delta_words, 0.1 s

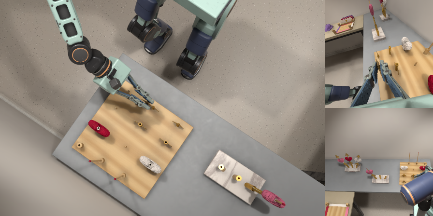R -49 1265 169, 65 62 -44, -57 0 -82, 10. Base. Camera 2158, 0 99 12, 100 0 0

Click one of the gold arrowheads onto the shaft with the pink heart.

R right 40 up 21 near 32 tipleft 1 close 10 B500500500
